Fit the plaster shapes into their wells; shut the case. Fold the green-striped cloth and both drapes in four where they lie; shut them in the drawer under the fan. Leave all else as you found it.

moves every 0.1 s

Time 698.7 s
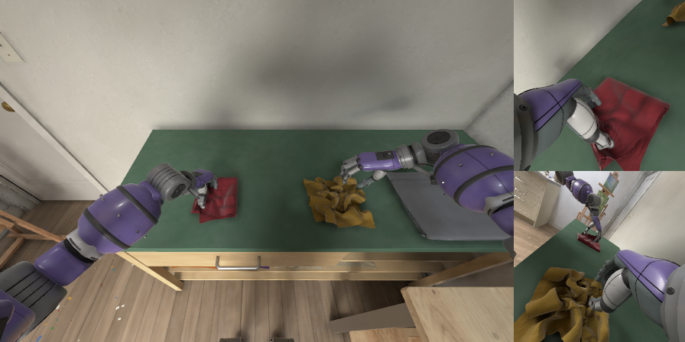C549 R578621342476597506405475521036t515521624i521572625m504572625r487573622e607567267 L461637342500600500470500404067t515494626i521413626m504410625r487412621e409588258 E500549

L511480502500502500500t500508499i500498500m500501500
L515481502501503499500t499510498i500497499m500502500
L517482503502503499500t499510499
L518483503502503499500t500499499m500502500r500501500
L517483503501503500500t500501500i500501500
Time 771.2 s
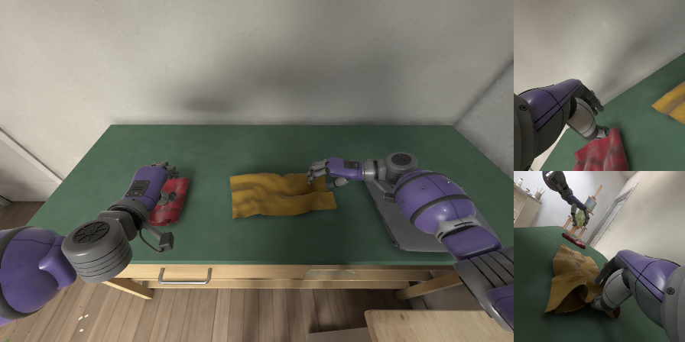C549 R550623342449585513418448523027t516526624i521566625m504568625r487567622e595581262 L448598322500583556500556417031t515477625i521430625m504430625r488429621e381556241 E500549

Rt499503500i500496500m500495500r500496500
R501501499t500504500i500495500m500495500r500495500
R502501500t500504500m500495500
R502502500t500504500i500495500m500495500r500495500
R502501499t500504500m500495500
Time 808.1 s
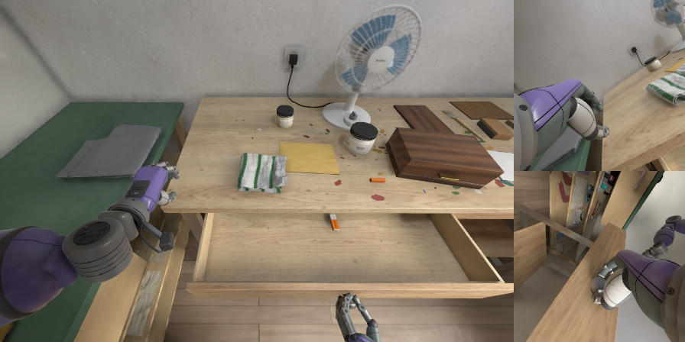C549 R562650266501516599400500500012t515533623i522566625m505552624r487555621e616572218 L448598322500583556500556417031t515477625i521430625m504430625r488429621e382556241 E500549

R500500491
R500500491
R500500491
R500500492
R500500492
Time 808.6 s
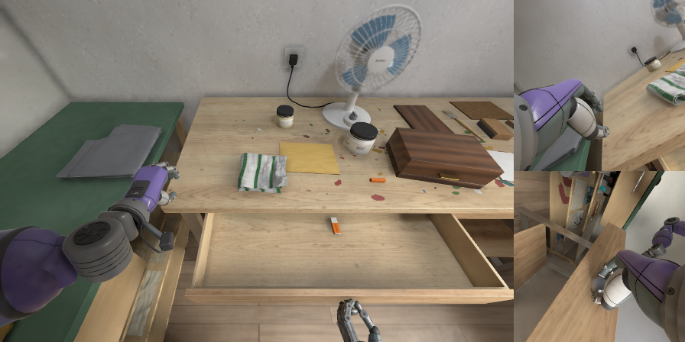C549 R562650263500516599400500500012t515533623i522566625m505552624r487555621e615571217 L448598322500583556500556417031t515477625i521430625m504430625r488429621e382556241 E500549

R500500491
R500500491
R500500491
R500500492
R500500492
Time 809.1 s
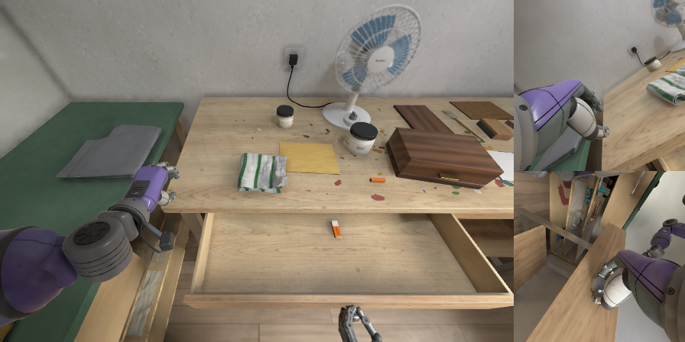C549 R562650260500516599400500500012t515533623i522566625m505552624r487555621e615572216 L448598322500583556500556417031t515477625i521430625m504430625r488429621e382556241 E500549

R500500492
R500500491
R500500491
R500500491
R500500491
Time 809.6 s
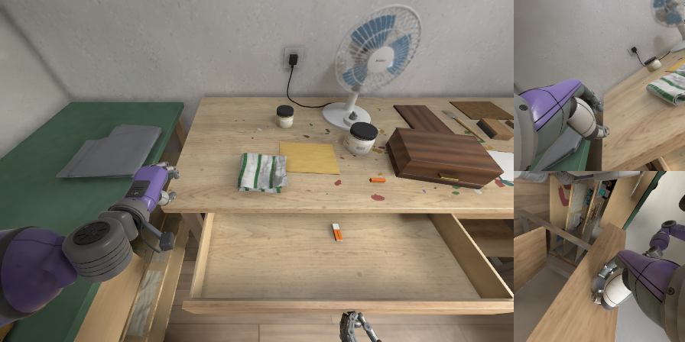C549 R562650257500516599400500500012t515533623i522566625m505552624r487555621e615572215 L448598322500583556500556417031t515477625i521430625m504430625r488429621e382556241 E500549

R500500491
R500500492
R500500492
R500500491
R500500491
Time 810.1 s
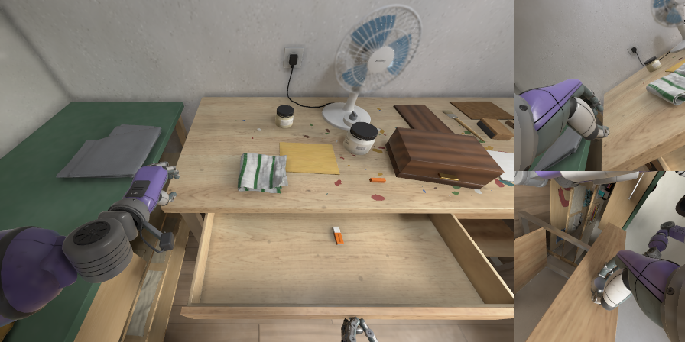C549 R562650254501516599400500501012t515533623i522566625m505552624r487555621e615572214 L448599322500583556500556417031t515477625i521430625m504430625r488429621e382556241 E500549

R500500491
R500500491
R500500491
R500500491
R500500491
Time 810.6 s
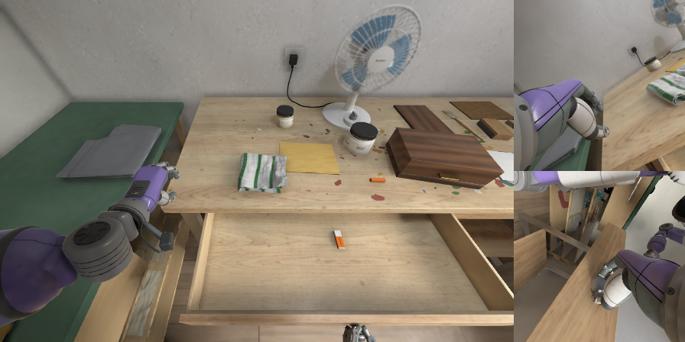C549 R562650251500516599400500500012t515533623i522566625m505552624r487555621e615572213 L448598322500583556500556417031t515477625i521430625m504430625r488429621e382556241 E500549

R500500491
R500500491
R500500492
R500500492
R500500492
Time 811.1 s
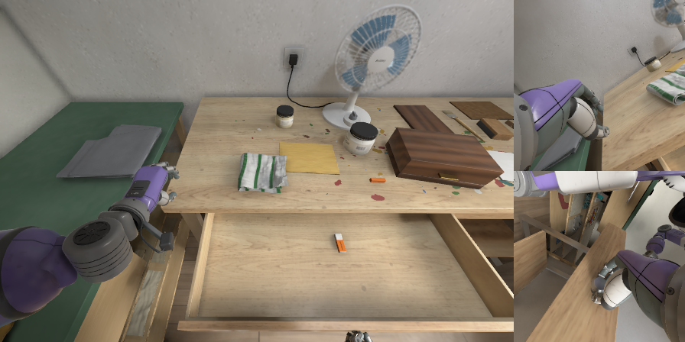C549 R562650248500516599400500500012t515533623i522566625m505552624r487555621e614572211 L448599322500583556500556417031t515477625i521430625m504430625r488429621e382556241 E500549

hold
hold
hold
R500500500500500500500
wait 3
Rt503523491i499486496m500494497
Rt501510497i499494499m500497499
Rt500499500i500501500m500500501
Rt500499500i500501500m500501500r500501500
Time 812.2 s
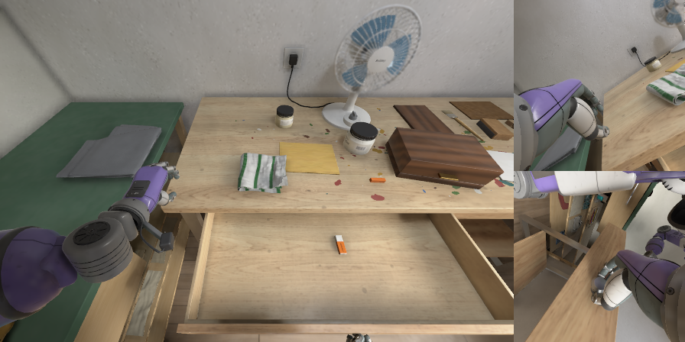C549 R562650247500516599400500500014t514531623i521568625m504552624r487555621e614572211 L448598322500583556500556417031t515477625i521430625m504430625r488429621e382556241 E500549

Rt500499500i500501500m500502500r500503500
Rt500499500i500502500m500503501r500504500
Rt500496500i500504500m500506501r500505500
Rt500489501i500511500m501520502r499518501
Rt501485501i500515500m501530501r500522501
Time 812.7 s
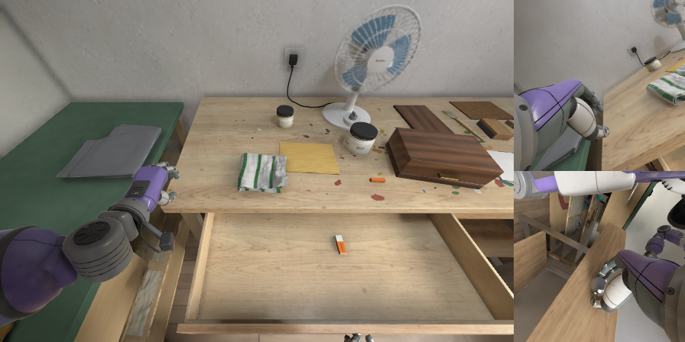C549 R562650247500516599400500500031t514524624i522576625m505563624r487567621e614572211 L448598322500583556500556417031t515477625i521430625m504430625r488429621e381556241 E500549

Ri500510500m501528500r500517501
Ri500503500m500521499r501508500
Rt500498500i499498500m499512499r500503500
Ri499496500m499500500
Rm499492501
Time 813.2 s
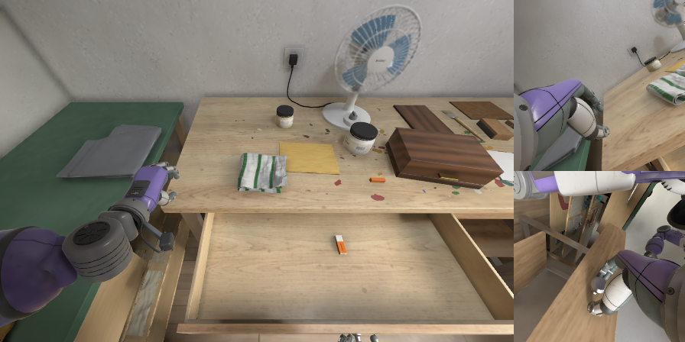C549 R562650247500516599400500500054t515515624i521580625m504587624r487578621e614572211 L448598322500583556500556417031t515477625i521430625m504430625r488429621e381556241 E500549

Ri500498500m500490502r500502500
Rm500492501r500502500
Rm500494501r501500500
R501500501i500499500m500497500r500499500
R501495496498501500500t500502500m500499500
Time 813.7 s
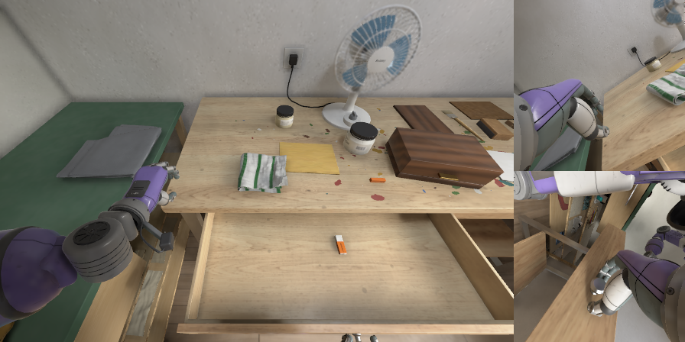C549 R562650246500516599400500500049t515515624i521579625m504579625r488580621e614572211 L448598322500583556500556417031t515477625i521430625m504430625r488429621e382556241 E500549

R502488490496502500500t500507500i500496500m500499500
R502475488493503501500t500501500i500499500
R503463491490504501500m500499500r500499500
R504455498488505501500
R505453506487506501500t500499500m500499500r500498500
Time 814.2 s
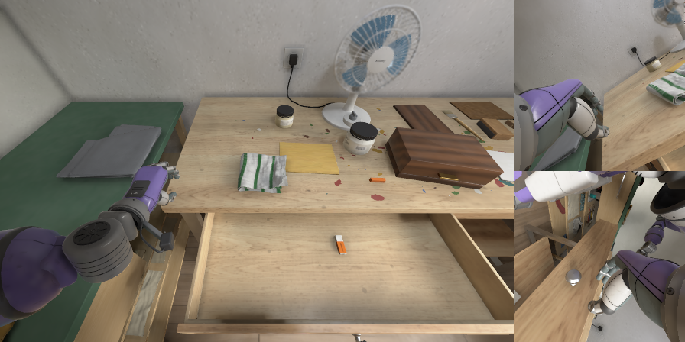C549 R564633243507533594400500508046t515516624i521577625m504578625r487579621e622557213 L448598322500583556500556417031t515477625i521430625m504430625r488429621e381556241 E500549

R504462517488507501500
R503473527489508501500i500499500
R501485537491507502500
R499492544493507502500t500501500m500499500
R499496547493507502500t500504500i500498500
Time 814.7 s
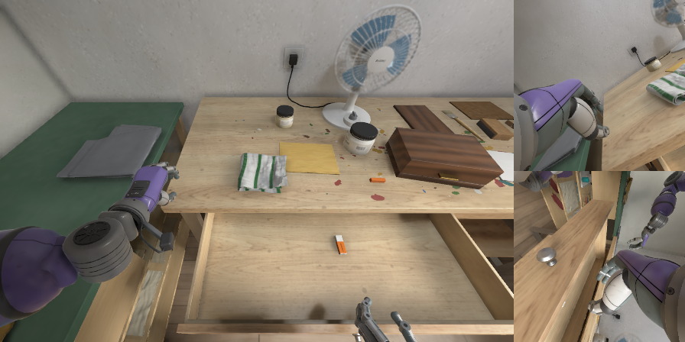C549 R565624260518550585402500521045t515517624i521577625m504577625r487577621e627541222 L448599322500583556500556417031t515477625i521430625m504430625r488429621e382556241 E500549

R499497548493507502500t500501500i500499500r500499500
R497497546493506502500
R494495546492506502500
R487492542490504503500
R480489540489503504500
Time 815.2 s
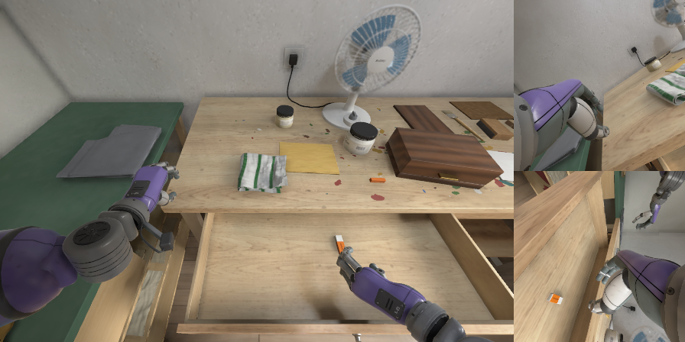C549 R561621284524563574405500530043t515518624i521576625m504576625r487577621e627539226 L448598322500583556500556417031t515477625i521430625m504430625r488429621e381556241 E500549

R475488537488501504500
R473488534488501504500
R472487534488501505500e493525519
R471487535488500505500
R471488535488500504500
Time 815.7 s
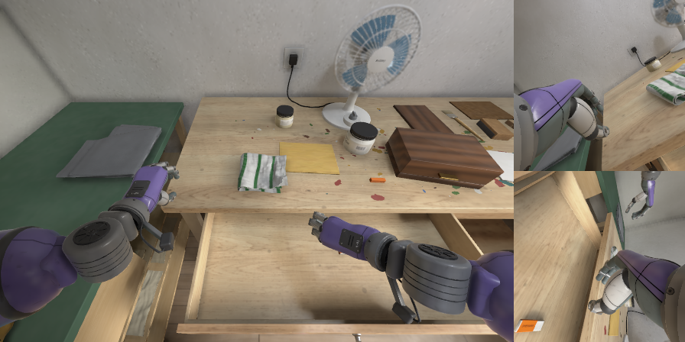C549 R547615302519578559405500532043t515518624i521576625m504576625r487577621e625551234 L448598322500583556500556417031t515477625i521430625m504430625r488429621e381556241 E500549

R470487534487500504500
R468487532487499504500
R466488530487496504500
R464488529487495504500
R464488528487495504500
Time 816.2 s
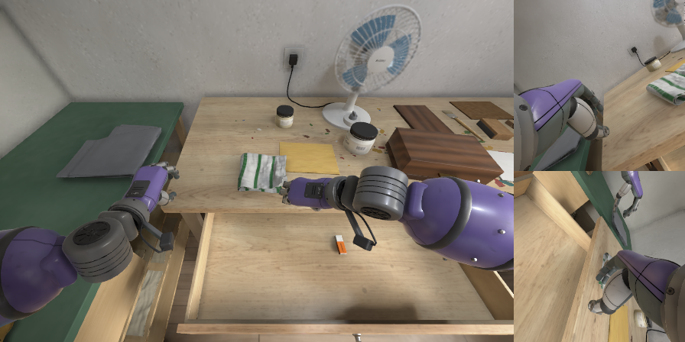C549 R529609318512591540404501527043t515518624i521576625m504576625r487577621e614562256 L448598322500583556500556417031t515477625i521430625m504430625r488429621e381556241 E500549

R463488527487495503500
R463488527487495503500
R463489529487495502500
R464492531487494500500
R465496533488494496500
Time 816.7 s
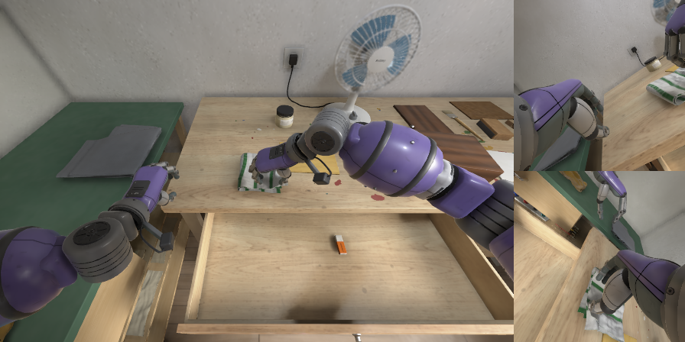C549 R510604333507598518401504516043t515518624i521576625m504576625r487577621e594564280 L448598322500583556500556417031t515477625i521430625m504430625r488429621e381556241 E500549

R466500534488494492500
R467502534489494490500
R468502534489494489500
R473506531491496490500
R478509527494497492500
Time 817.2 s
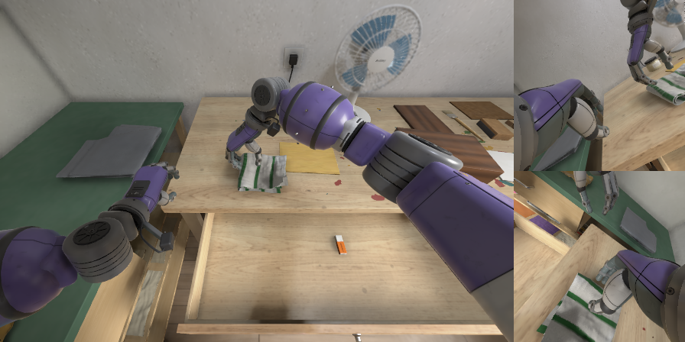C549 R494606349523597499403523504043t515518624i521576625m504576625r487577621e560556298 L448598322500583556500556417031t515477625i521430625m504430625r488429621e382556241 E500549

R487513520498499494500
R493514514500500495500
R498511509
R500505504501500499500
hold
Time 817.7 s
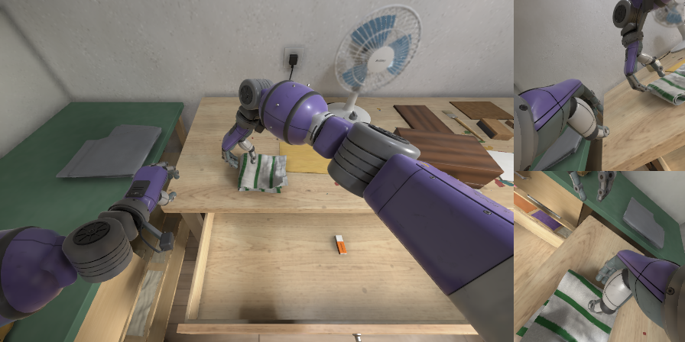C549 R491610354529596498404529502043t515518624i521576625m504576625r487577621e544553299 L448598322500583556500556417031t515477625i521430625m504430625r488429621e382556241 E500549

hold
hold
hold
R499500501
hold
hold
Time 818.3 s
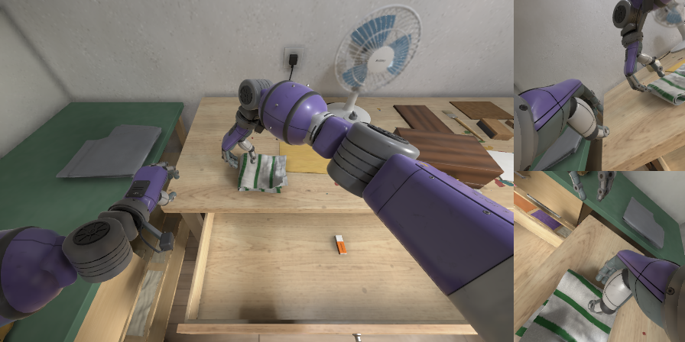C549 R491611354529596499404529502043t515518624i521576625m504576625r487577621e544553299 L448598322500583556500556417031t515477625i521430625m504430625r488429621e381556241 E500549

hold
R500507500
R500513499i500501500
R499516498500500499500
R499514499
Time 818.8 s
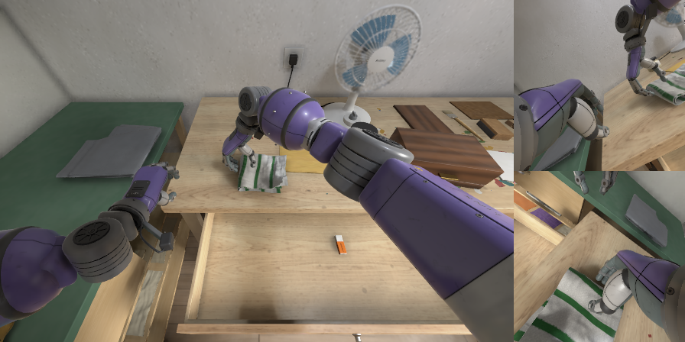C549 R491615354530595499405530502044t515518624i521576625m504576625r487577621e543554299 L448598322500583556500556417031t515477625i521430625m504430625r488429621e381556241 E500549

R499509499
hold
R500500500
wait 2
R500501500
R500503500
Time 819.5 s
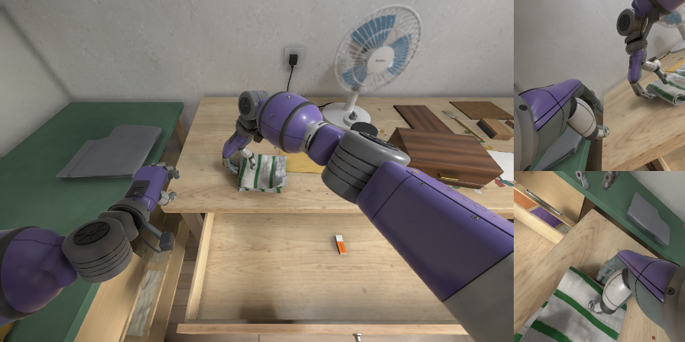C549 R491617354530595499405530502044t515518624i521576625m504576625r487577621e542555298 L448598322500583556500556417031t515477625i521430625m504430625r488429621e381556241 E500549

R500504500501499501500
R500504500
R500503500500500500500
R500502500
R500502500
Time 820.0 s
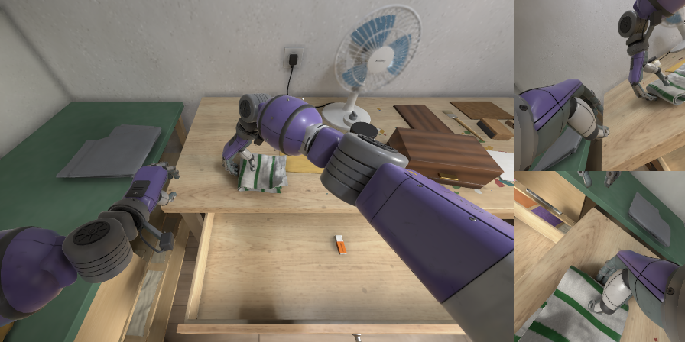C549 R491619354529596499404529502044t515518624i521576625m504576625r487577621e542556298 L448598322500583556500556417031t515477625i521430625m504430625r488429621e382556241 E500549

R500502500
R500503500
hold
R500500500
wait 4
Ri501501500
R501500500t500502500i500498500m500498500r500498500
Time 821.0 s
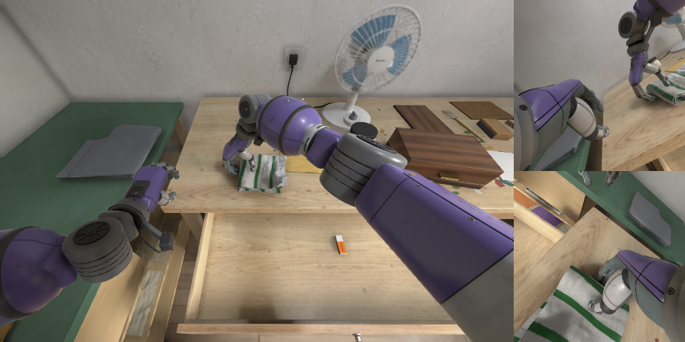C549 R491619354529596499404529502044t515518624i521576625m504576625r487577621e541556298 L448598322500583556500556417031t515477625i521430625m504430625r488429621e381556241 E500549

Rt501505500m500499500
R502501500t501512498i500493499m500497499r500496500
R502501500t502521495i500488498m500494499
R503501500t500501500i500497500m500496500r500496500
Rt499495502i500500501m500497501
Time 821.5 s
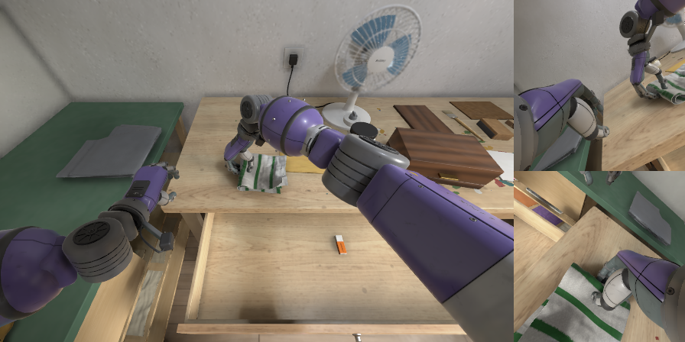C549 R492620354530596499404530502023t516531622i521568625m504571625r487572621e542557298 L448598322500583556500556417031t515477625i521430625m504430625r488429621e382556241 E500549

R502501500t500502501i500498500m500499500r500494500
R502501500t501519494i500488497m500495498
R502501500t503531488i499482494m500491497r500495500
R502500500i499485496m500491498r500496500
R502501499t502513495r500496500
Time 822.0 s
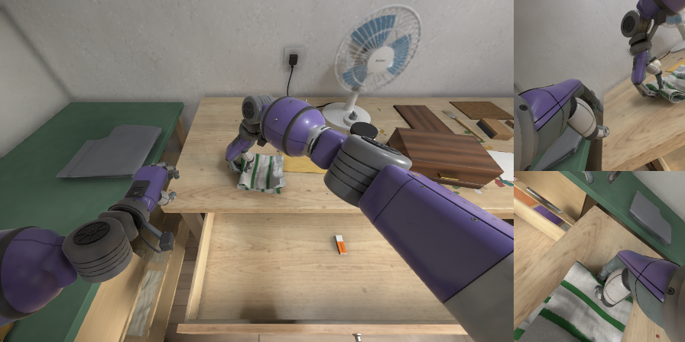C549 R493620354529596499404529502000t516546618i520560623m504562623r487565622e543557298 L448598322500583556500556417031t515477625i521430625m504430625r488429621e381556241 E500549

R503501500t502512495i500488496m500496499r500496500
R503501500t502513495i500487495m500496499r500496500
R503501500t502514494i500486495m500495499r500496500
R502501500i499485495m500495499
R502501500t502515493i499484494m500494498r500498500
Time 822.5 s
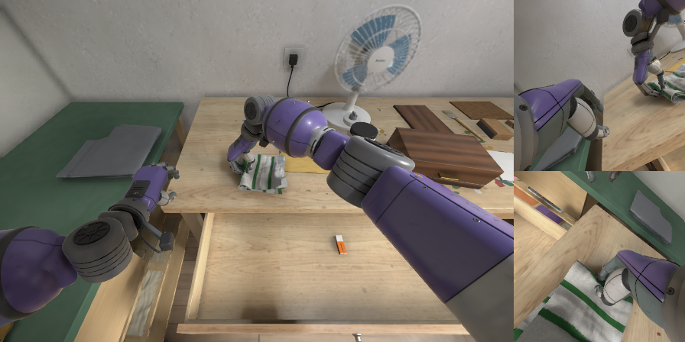C549 R494621354529596499404529502000t516547619i521560624m504561623r487559622e545557298 L448598322500583556500556417031t515477625i521430625m504430625r488429621e381556241 E500549

R502501500m500494498r500498500
R502501500t502516493i499483494
R502500500
Rt502516492m500494498r500499500
R501501500t502517491i498481493m500493498r500498500
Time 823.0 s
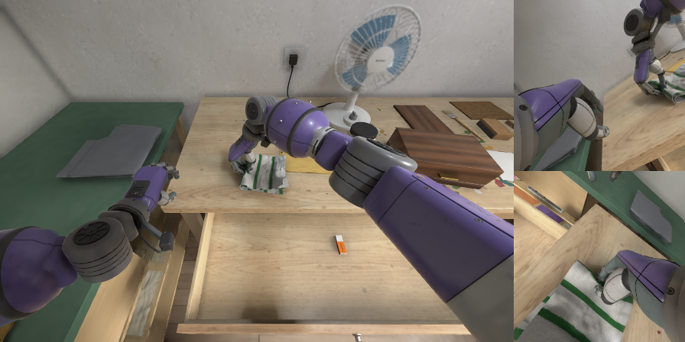C549 R495621354529596499404529502000t517547620i522561625m504558623r487557622e546558298 L448598322500583556500556417031t515477625i521430625m504430625r488429621e381556241 E500549

hold
Rr500498500
Rt503518491i500480492
Rm501495498r500499500
hold
Rt502519490r500499500
hold
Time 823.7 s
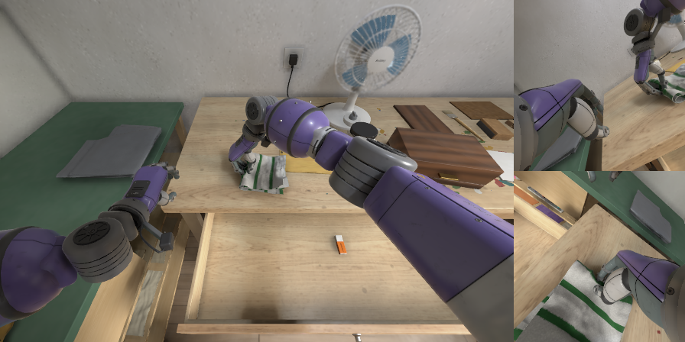C549 R495621354529596499404529502000t518547620i523560625m504556623r487554622e546558298 L448598322500583556500556417031t515477625i521430625m504430625r488429621e381556241 E500549

hold
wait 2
R500498499
R501495499
R502490500
R502488500
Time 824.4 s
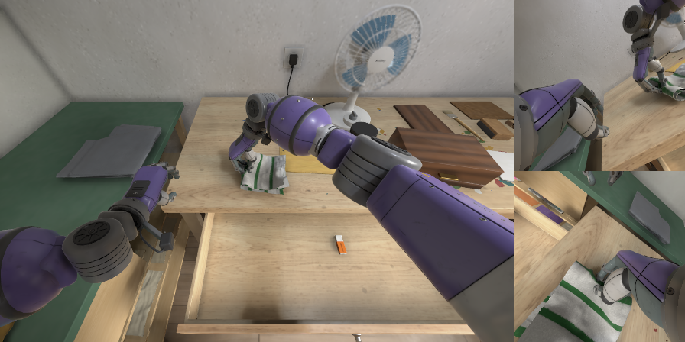C549 R495618354529596499404529502000t518547620i524560625m504556623r487554622e547557298 L448598322500583556500556417031t515477625i521430625m504430625r488429621e381556241 E500549

R502487499
R503487499
R504487500
R504488500
R503489499
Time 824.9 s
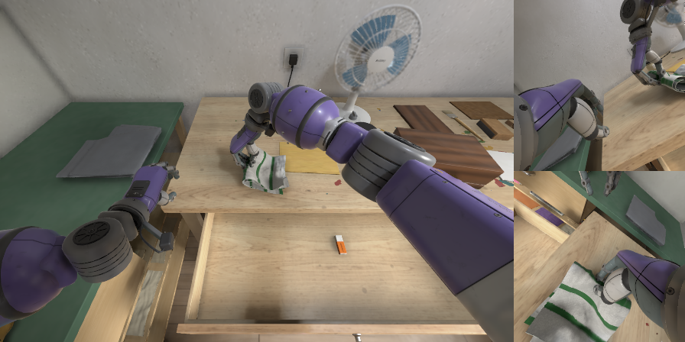C549 R497611353529596499404529502000t518547620i524560625m504556623r487554622e551555299 L448598322500583556500556417031t515477625i521430625m504430625r488429621e381556241 E500549

R502490499
R502493500
R502495500
hold
R500499500
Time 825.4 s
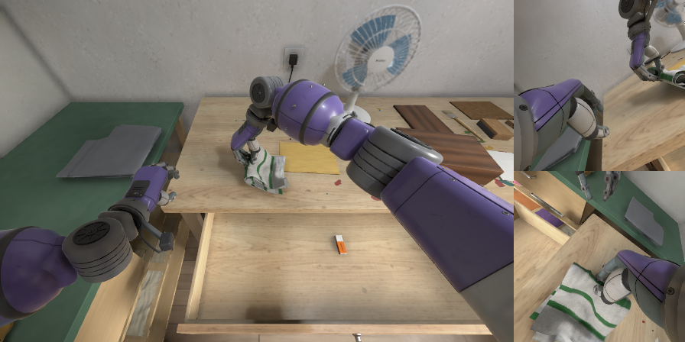C549 R498608353529596499404529502000t518547620i524560625m504556623r487554622e552554299 L448598322500583556500556417031t515477625i521430625m504430625r488429621e381556241 E500549

hold
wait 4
R503495499
R508490499500500501500
R512484498500500503500
R515480498500500503500
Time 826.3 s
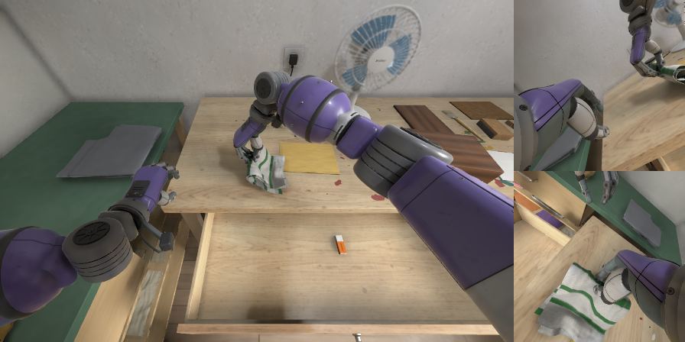C549 R501604353528596499404528502000t518547620i524560625m504556623r487554622e557554299 L448598322501583556500556417031t515477625i521430625m504430625r488429621e382556241 E500549

R516479497500500503500
R515478497500500503500
R516479495500500503500e523493498
R516480494500500504500
R517481493500500504500
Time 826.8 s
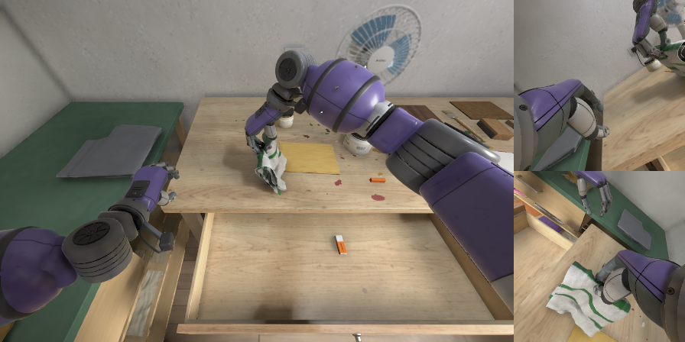C549 R509593350522598500402522502000t518547620i524560625m504556623r487554622e569551298 L448598322500583556500556417031t515477625i521430625m504430625r488429621e381556241 E500549

R517482492499500504500
R518482491499500504500
R517484489499500504500
R518485488500500504500
R518488487500500503500
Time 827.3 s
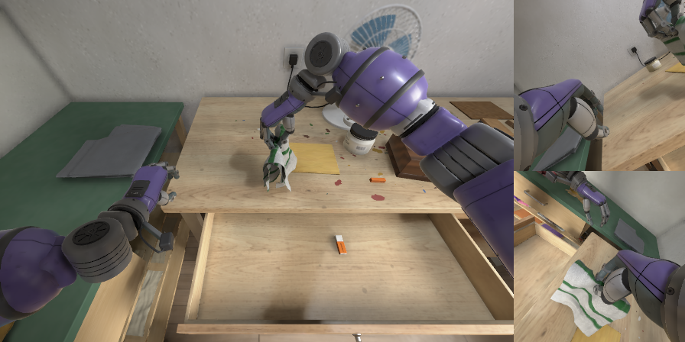C549 R518584345514599500401514502000t518547620i524560625m504556623r487554622e580550294 L448598322501583556500556417031t515477625i521430625m504430625r488429621e381556241 E500549

R518490486
R518492485
R518495484
R518497483
R516499485
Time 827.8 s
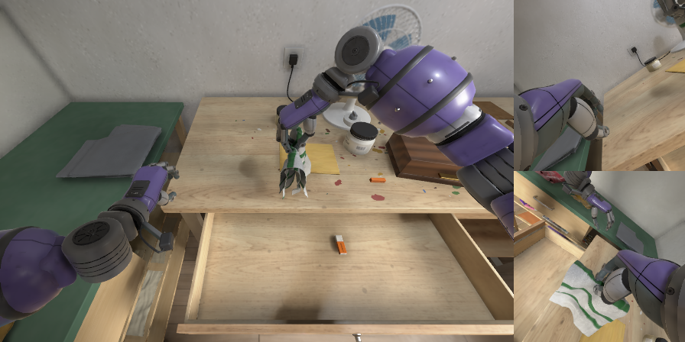C549 R527581337513599500401513502000t518547620i524560625m504556623r487554622e591551287 L448598322500583556500556417031t515477625i521430625m504430625r488429621e381556241 E500549

R514500486
R510500489499500499500
R507500493
R503500496
hold
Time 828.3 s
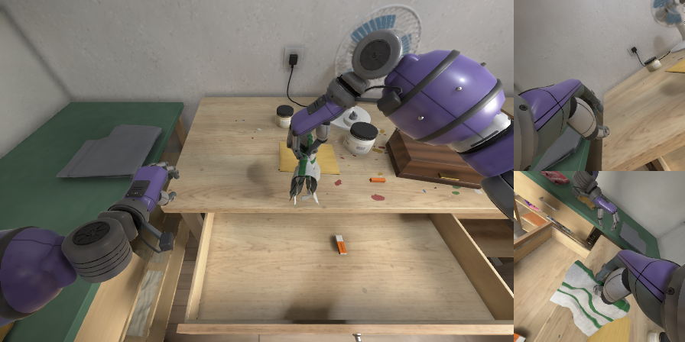C549 R532581332514599500401514502000t518547620i524560625m504556623r487554622e597551284 L448598322500583556500556417031t515477625i521430625m504430625r488429621e381556241 E500549

R500500500
hold
hold
hold
hold
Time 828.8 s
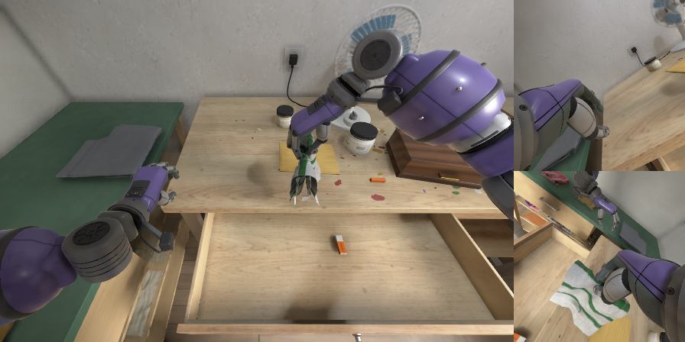C549 R532581332514599499401514502000t518547620i524560625m504556623r487554622e596551284 L448598322500583556500556417031t515477625i521430625m504430625r488429621e381556241 E500549

hold
hold
hold
hold
hold
R505500495
